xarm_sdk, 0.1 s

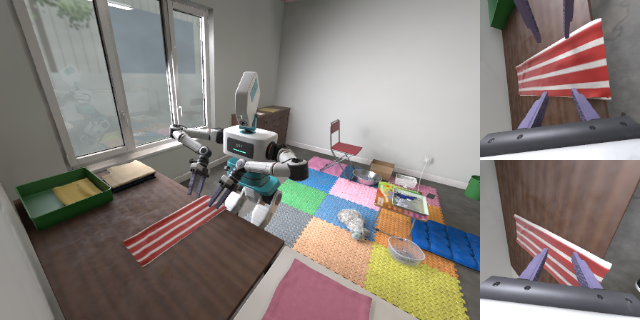R 457 -80 821, 62 24 -74, -77 0 -64, 62. L 458 77 822, 63 -24 -74, -77 -1 -64, 60. Base. Camera 1069 695 1478, -73 -55 -41, -61 79 3
right.set_servo_cartesian([457.4, -80.1, 821.1, -139.2, 10.6, -80.8])
right.set_gripper_position(410)
left.set_servo_cartesian([458.0, 77.2, 822.1, -139.1, -11.0, -98.9])
left.set_gripper_position(398)
base.move(0.0, 0.0, 0.0)

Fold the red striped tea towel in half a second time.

right.set_servo_cartesian([457.2, -80.1, 821.3, -139.1, 10.6, -80.8])
left.set_servo_cartesian([457.7, 77.2, 822.3, -139.0, -11.0, -98.9])
base.move(-53.2, 0.0, 0.0)
